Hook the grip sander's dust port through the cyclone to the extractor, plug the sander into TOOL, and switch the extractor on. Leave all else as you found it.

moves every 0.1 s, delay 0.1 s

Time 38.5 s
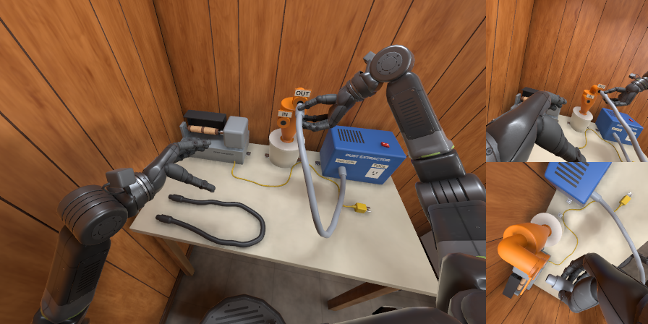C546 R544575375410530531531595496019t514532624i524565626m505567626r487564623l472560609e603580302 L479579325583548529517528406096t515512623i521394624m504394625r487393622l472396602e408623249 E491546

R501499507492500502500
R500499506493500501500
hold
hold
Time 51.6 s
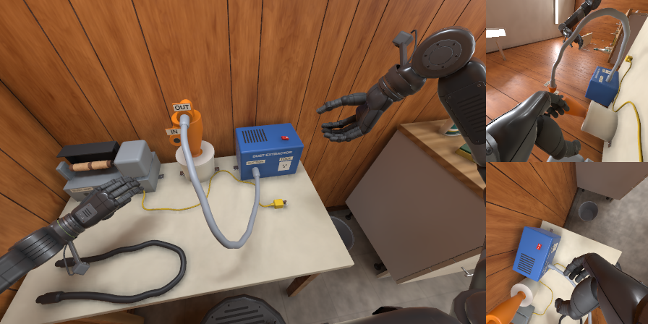C546 R552567354414545524549587511046t515516624i521577625m504578625r487578622l472580609e620568289 L414621332532548582426566490060t515490624i521416625m504415625r488415622l472413609e368584223 E491546

L499506493505513514500
L497507493505513514500
L496507493505513514500
L494506492505513514500
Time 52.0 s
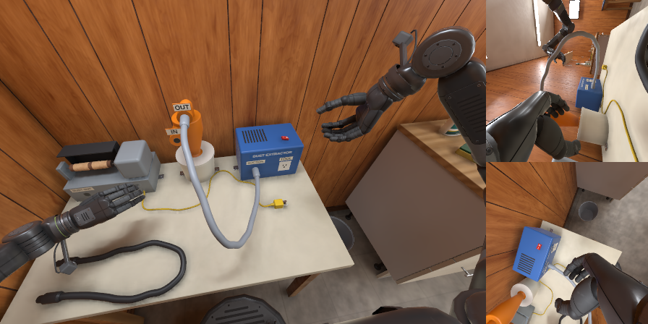C546 R552567354414545524549587511046t515516624i521577625m504578625r487578622l472580609e620568289 L413625329537549579414550510060t515490624i521416625m504415625r488415622l472413609e367581226 E491546

L493506492504513514500
L493507492504514514500
L492507492504514514500
L490507491504514514500
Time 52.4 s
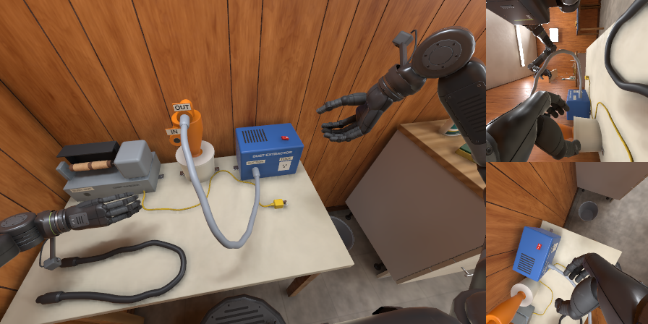C546 R552567354414545524549587511046t515516624i521577625m504578625r487578622l472580609e620568289 L410628326542551575410530530060t515490624i521416625m504415625r488415622l472413609e366580229 E491546

L489507491503513514500
L488507491503513514500
L488507491503513514500
L486507491502513514500
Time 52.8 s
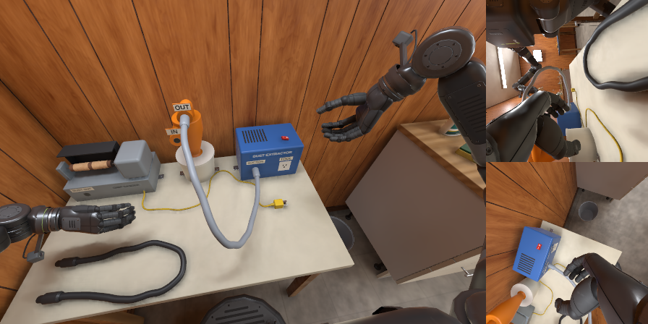C546 R552567354414545524549587511046t515516624i521577625m504578625r487578622l472580609e620568289 L405631322545557569413510548060t515490624i521416625m504415625r488415622l472413609e365578231 E491546

L485507491502513515500
L484507491501513515500
L483507490500513516500
L483506490500512516500
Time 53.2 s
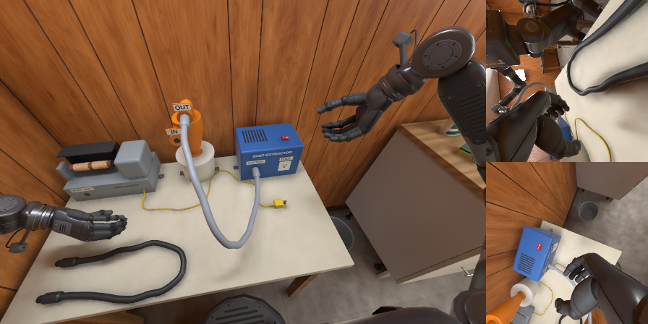C546 R552567354414545524549587511046t515516624i521577625m504578625r487578622l472580609e620568289 L399635318544565562424491564060t515490624i521416625m504415625r488415622l472413609e365576234 E491546

L482507490499512516500
L482506490498512516500
L481506490497511516500
L481505489497511516500
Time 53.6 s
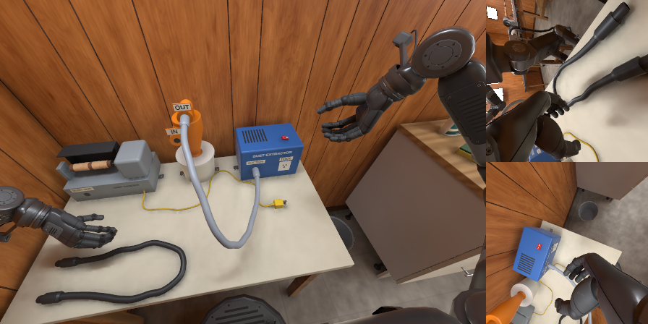C546 R552567354414545524549587511046t515516624i521577625m504578625r487578622l472580609e620568289 L390639313538576553440477576060t515490624i521416625m504415625r488415622l472413609e365574235 E491546

L481505489496510516500
L482504489495509517500
L482504489494509517500
L482503488492509516500
